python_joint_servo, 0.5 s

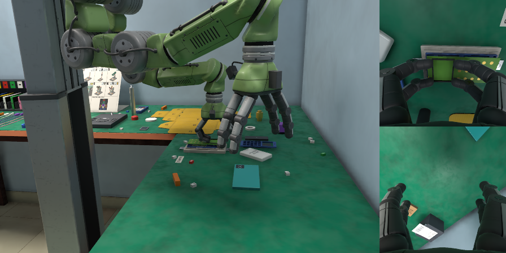R joints 32 -11 86 38 120 148 55, 449 -429 202, 0 0 -100, 84 54 0, 126, tips 18 -74 147, 18 74 147, -18 74 147, -18 -74 147. L joints -24 -32 67 60 40 -118 54, 398 57 30, 0 0 -100, -98 17 0, 32, tips 18 24 130, 18 -23 130, -18 -23 130, -18 24 131. Torso joints 708. Base. Camera 325 -1035 398, -1 96 -27, 100 0 -3
right.servo_j([0.561, -0.194, 1.497, 0.663, 2.093, 2.582, 0.958])
right.gripper.move(0.126)
right.move_thumb(0.018, -0.074, 0.147)
right.move_index(0.018, 0.074, 0.147)
right.move_middle(-0.018, 0.074, 0.147)
right.move_ring(-0.018, -0.074, 0.147)
left.servo_j([-0.413, -0.551, 1.174, 1.052, 0.704, -2.066, 0.938])
left.gripper.move(0.032)
left.move_thumb(0.018, 0.024, 0.130)
left.move_index(0.018, -0.023, 0.130)
left.move_middle(-0.018, -0.023, 0.130)
left.move_ring(-0.018, 0.024, 0.131)
torso.move(0.708)
base.move(0.000, 0.000, 0.000)

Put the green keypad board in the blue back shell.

right.servo_j([0.561, -0.193, 1.497, 0.662, 2.093, 2.582, 0.958])
left.servo_j([-0.412, -0.531, 1.141, 1.037, 0.682, -2.029, 0.916])
left.gripper.move(0.017)
left.move_thumb(0.018, 0.022, 0.129)
left.move_index(0.018, -0.019, 0.128)
left.move_middle(-0.018, -0.018, 0.128)
left.move_ring(-0.018, 0.018, 0.128)
